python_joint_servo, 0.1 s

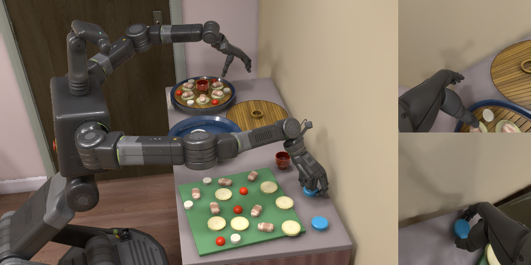R joints 104 31 -108 45 -112 76 -99, 701 -423 21, 0 0 -100, 46 -89 0, 48, tips 15 15 124, 24 78 125, 7 79 126, -10 40 66, -21 39 59. L joints 112 35 -100 63 82 -62 32, 705 253 117, 0 0 -100, -100 0 0, 96, tips 15 12 123, 21 -106 124, 4 -106 125, -13 -107 122, -28 -104 102. Torso joints 199. Base. Camera 54 -1394 1063, 22 78 -58, 95 -31 -5
right.servo_j([1.818, 0.548, -1.886, 0.779, -1.963, 1.319, -1.722])
right.gripper.move(0.048)
right.move_thumb(0.015, 0.015, 0.124)
right.move_index(0.024, 0.078, 0.125)
right.move_middle(0.007, 0.079, 0.126)
right.move_ring(-0.010, 0.040, 0.066)
right.move_little(-0.021, 0.039, 0.059)
left.servo_j([1.961, 0.605, -1.737, 1.108, 1.436, -1.081, 0.567])
left.gripper.move(0.096)
left.move_thumb(0.015, 0.012, 0.123)
left.move_index(0.021, -0.106, 0.124)
left.move_middle(0.004, -0.106, 0.125)
left.move_ring(-0.013, -0.107, 0.122)
left.move_little(-0.028, -0.104, 0.102)
torso.move(0.199)
base.move(0.000, 0.000, 0.000)

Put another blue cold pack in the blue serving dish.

right.servo_j([1.819, 0.548, -1.885, 0.777, -1.963, 1.319, -1.723])
right.gripper.move(0.029)
right.move_thumb(0.015, 0.027, 0.122)
right.move_index(0.023, 0.073, 0.124)
right.move_middle(0.007, 0.074, 0.124)
right.move_ring(-0.010, 0.040, 0.063)
right.move_little(-0.021, 0.039, 0.056)
